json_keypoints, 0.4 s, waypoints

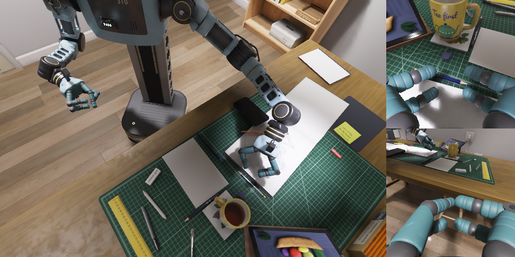R 400 -49 85, 45 86 -23, 89 -43 13, 0, tips 1 0 132, 19 13 106, -19 12 106, -19 -12 106. L 550 544 51, 74 -31 -60, -39 -92 0, 36, tips 19 26 110, 19 -26 110, -19 -25 110, -19 26 110. Camera 763 363 675, -49 -5 -87, -15 99 3
{"right": {"points": [345.5, -152.0, 112.8, 390.8, -44.4, 83.3, 408.6, -53.0, 86.0], "thumb": [1.4, -0.1, 132.1], "index": [18.6, 13.1, 105.8], "middle": [-18.6, 12.2, 105.6], "ring": [-18.6, -12.2, 105.6]}, "left": {"points": [461.8, 581.5, 123.2, 539.2, 518.1, 51.2, 561.1, 569.2, 51.3], "thumb": [18.6, 25.9, 110.1], "index": [18.6, -26.0, 110.2], "middle": [-18.6, -25.2, 109.8], "ring": [-18.6, 25.6, 110.5]}}

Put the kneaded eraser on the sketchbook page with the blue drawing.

{"right": {"points": [345.6, -151.9, 112.6, 390.9, -44.3, 83.2, 408.7, -52.9, 85.9], "thumb": [1.1, -0.7, 131.9], "index": [18.6, 12.7, 105.8], "middle": [-18.6, 12.5, 106.4], "ring": [-18.6, -12.5, 106.4]}, "left": {"points": [523.6, 565.5, 122.5, 601.4, 501.8, 51.4, 623.3, 552.7, 51.3], "thumb": [18.6, 26.2, 110.0], "index": [18.6, -26.8, 110.1], "middle": [-18.6, -25.6, 109.7], "ring": [-18.6, 25.9, 110.4]}}
